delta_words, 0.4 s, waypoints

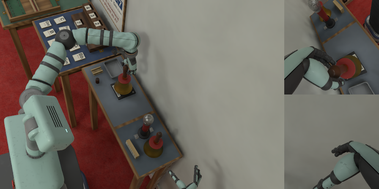R 283 1044 306, -15 31 94, 98 -6 17, 81, tips 13 -10 103, 18 89 104, 3 90 105. L 66 1210 871, -32 89 33, -62 -46 64, 37, tips 13 -15 104, 18 -64 105, 3 -64 105. Base. Camera 1416, 11 85 51, 99 -12 0

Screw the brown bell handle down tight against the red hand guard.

R right 0 tipaway 0 L away 2 ccw 54 tipright 1 open 1t500500500i500500500m500500500
